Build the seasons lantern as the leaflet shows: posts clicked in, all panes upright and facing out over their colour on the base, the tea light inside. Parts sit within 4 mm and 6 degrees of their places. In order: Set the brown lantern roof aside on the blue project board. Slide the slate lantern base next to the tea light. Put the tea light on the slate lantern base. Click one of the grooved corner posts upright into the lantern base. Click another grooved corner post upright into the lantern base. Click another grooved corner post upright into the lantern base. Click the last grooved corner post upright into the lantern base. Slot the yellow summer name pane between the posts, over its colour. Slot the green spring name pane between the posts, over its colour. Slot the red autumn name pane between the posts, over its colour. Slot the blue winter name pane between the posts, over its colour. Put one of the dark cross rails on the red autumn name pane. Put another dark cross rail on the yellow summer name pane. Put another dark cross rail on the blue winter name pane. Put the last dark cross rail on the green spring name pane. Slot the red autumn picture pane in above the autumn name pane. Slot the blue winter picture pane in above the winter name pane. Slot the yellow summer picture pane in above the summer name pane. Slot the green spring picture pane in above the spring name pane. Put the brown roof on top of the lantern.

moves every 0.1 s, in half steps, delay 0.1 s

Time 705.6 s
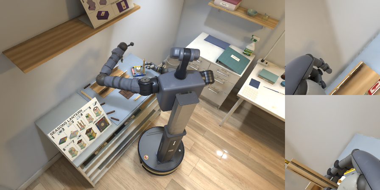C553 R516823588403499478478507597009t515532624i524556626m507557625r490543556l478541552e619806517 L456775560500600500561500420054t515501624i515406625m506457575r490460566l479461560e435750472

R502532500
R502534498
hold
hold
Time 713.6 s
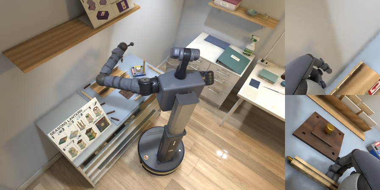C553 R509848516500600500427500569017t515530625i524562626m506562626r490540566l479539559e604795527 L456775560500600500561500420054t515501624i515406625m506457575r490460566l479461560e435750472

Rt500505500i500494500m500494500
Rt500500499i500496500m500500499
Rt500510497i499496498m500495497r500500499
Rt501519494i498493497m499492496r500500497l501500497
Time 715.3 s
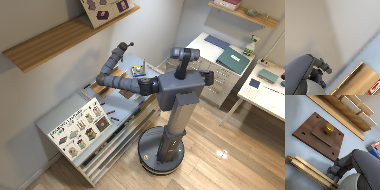C553 R509848516500600500427500569010t515533624i524558625m505558626r490541557l479541552e601789532 L456775560500600500561500420054t515501624i515406625m506457575r490460566l479461560e435750472

R500492500t501518494i498491497m500491496r499501499
R500482500t501516495i498492497m500492496r500501499e502502498
R500464500t501514496i499493498m500493497e507512491
R502452498t501513496e511522485
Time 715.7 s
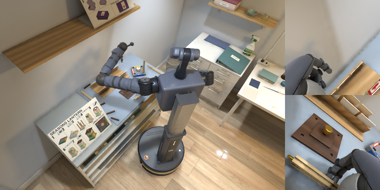C553 R509846516500600500427500569011t515532624i523558625m506558626r490543556l478542551e601789532 L456775560500600500560500420054t515501624i515406625m506457575r490460566l479461560e435750472

R502452498i499494498m500494497e505514490
R500462500t500512496
R498478500
Rt500512497
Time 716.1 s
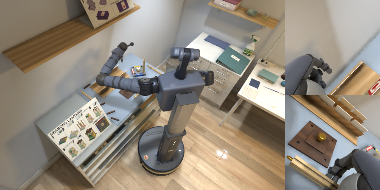C553 R509837516500600500427500569011t515532624i523558625m507558626r490543556l478542551e603791530 L456775560500600500561500420054t515501624i515406625m506457575r490460566l479461560e435750472

R500498500t501512497i499495498
hold
Rt501512497
B500500507
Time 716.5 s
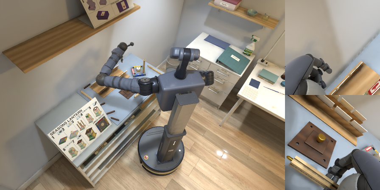C553 R509836516500600500427500569011t515532625i523558625m507558625r490543556l478542551e603791530 L456775560500600500561500420054t515501624i515406625m506457575r490460566l479461560e435750472

Rm499495498 B500500523
L498500498 B500500542
R496500496 B500500556
L496500494 B500500562
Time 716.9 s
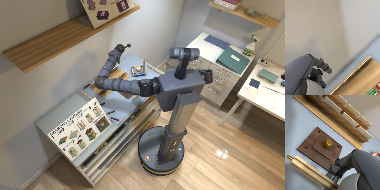C553 R504836511500600500422500563011t515532625i523558625m506558626r490543556l478542551e597791532 L447775551500600500567500426054t515501624i515406625m506457575r490460566l479461560e434750463

L498500496 B500500560
B500500550
L504498502 B500500534
B500500515
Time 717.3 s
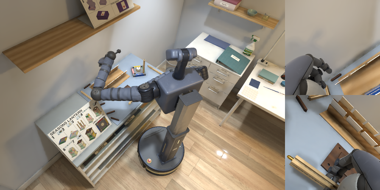C553 R493836498500600500413500549011t515532625i523558625m506558626r490543556l478542551e581791535 L430775528500600500578500438054t515501624i515406625m506457575r490460566l479461560e432750439

R503500505 L505498505
hold
L502500502
hold
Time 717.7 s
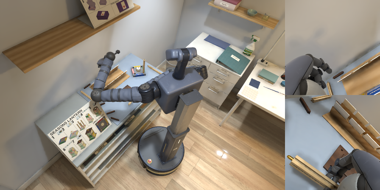C553 R492836498500600500412500548011t515532625i523558625m506558626r490543556l478542551e579791535 L430775526500600500579500439054t515501624i515406625m506457575r490460566l479461560e432750435

hold
hold
hold
R502490514495502503500
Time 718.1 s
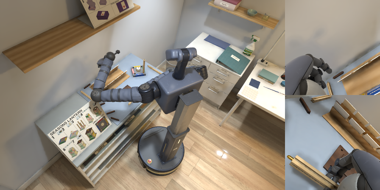C553 R492836497500600500412500548011t515532625i523558625m506558626r490543556l478542551e579791535 L430775527500600500579500439054t515501624i515406625m506457575r490460566l479461560e432750436

R501478531489506506500
R500462557482512511500
R500448579475518516500
R501434598468522523500e569484545
